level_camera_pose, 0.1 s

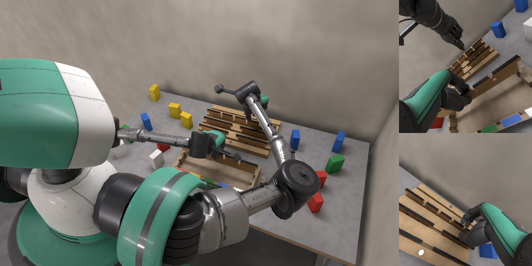R 127 766 783, 0 100 -1, 42 1 91, 19, tips 15 30 125, 24 64 126, 6 63 125, -10 40 66, -22 39 59. L -7 786 621, -6 99 11, -41 7 -91, 2, tips 16 -37 125, 24 -54 126, 6 -55 125, -10 -43 56, -22 -42 51. Base. Camera 882, -6 73 68, 100 8 0
R532692446500600499542501591019t500500500i500500500m500500500r500500500l500500500 L498697405494599511459507409002t500500500i500500500m500500500r500500500l500500500 B500500500

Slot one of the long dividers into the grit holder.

R530693449506600497542500591018i500500501r500500501 L498700405494599510459506409000t502489497i498507497m500504498
